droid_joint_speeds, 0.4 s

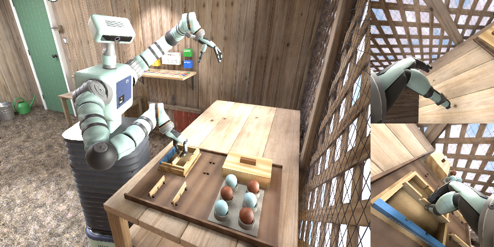R joints 41 61 -39 136 77 -125 127, 441 -224 53, -1 -3 -100, 94 -33 0, 0, tips 13 33 104, 19 44 105, 4 46 105. L joints 127 56 -78 91 123 -105 96, 544 110 387, 0 0 -100, -100 0 0, 81, tips 13 10 103, 18 -89 104, 3 -90 105. Torso joints 238. Base. Camera 580 -972 550, -14 90 -42, 99 14 -2

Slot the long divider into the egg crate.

[-0.04, -0.03, -0.04, -0.03, -0.10, 0.05, -0.04, 1.00, 0.000, 0.000, 0.000, 0.000, 0.000, 0.000, 0.000, 0.000, 0.000, 0.00, 0.00, 0.00, 0.00, 0.00, 0.00, 0.00, 0.00, 0.000, 0.000, 0.000, 0.000, 0.000, 0.000, 0.000, 0.000, 0.000, 0.000, 0.000, 0.000, 0.000]
